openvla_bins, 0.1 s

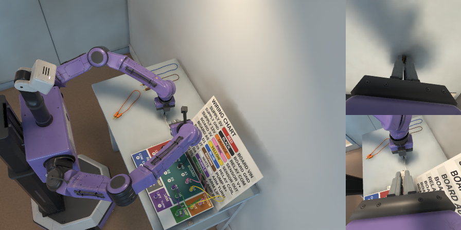R 12 37 1489, -27 -20 94, 95 -24 22, 10. L -47 -12 1704, -6 53 85, 96 -20 20, 10. Base. Camera 1454, 6 -53 -84

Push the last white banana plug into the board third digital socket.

127 134 124 131 130 119 0 128 123 115 124 129 127 1 128 128 128
